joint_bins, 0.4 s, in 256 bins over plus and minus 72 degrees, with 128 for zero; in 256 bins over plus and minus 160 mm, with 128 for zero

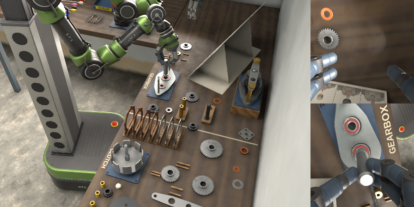R joints -29 11 114 -29 -100 -137, 491 -48 939, -7 2 -100, -90 44 7, 9, tips 0 -13 145, 12 14 146, -12 13 147. L joints 4 26 97 -35 -99 -132, 619 317 978, 0 0 -100, 42 91 0, 67, tips 0 43 145, 12 -42 147, -12 -42 147. Torso joints 624. Base. Camera 548 -1189 1863, -7 69 -72, 100 9 -1

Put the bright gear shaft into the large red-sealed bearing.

129 127 127 131 130 130 0 128 128 128 128 128 128 128 128 128 128 128 128 128 128 128 136 128 128 128 128 128 128 128 128 128 128 128 128 128
